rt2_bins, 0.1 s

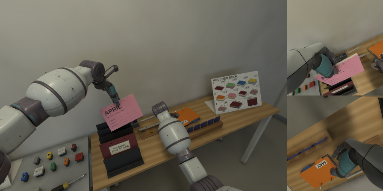R 766 -407 90, 34 -81 -47, -14 45 -88, 41, tips 21 27 153, 34 89 155, 9 88 154. L 839 -54 373, -32 -18 -93, -95 13 30, 3, tips 21 -46 153, 33 -68 155, 10 -70 154. Base. Camera 187 51 822, 77 -32 -55, -45 -89 -10

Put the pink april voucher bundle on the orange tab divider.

0 126 137 138 110 114 130 168 128 128 128 128 128 128 128 128 128 127 119 134 119 133 129 255 128 128 128 128 128 128 128 128 128 128 128 128
